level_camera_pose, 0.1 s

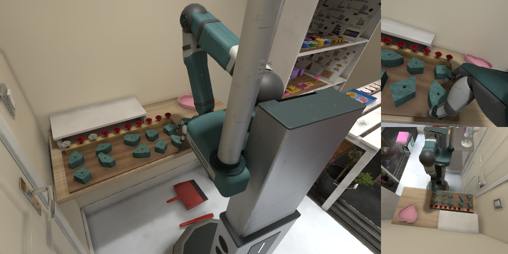R -18 667 780, -37 93 -7, -20 -1 98, 51, tips 16 2 124, 15 92 125, 6 44 74. Base. Camera 734, 3 61 79, 100 -6 0
R496667445463593493480499598051t500500500i500500500m500500500 B500500500

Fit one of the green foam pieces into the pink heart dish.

R495667445483598492457499590050
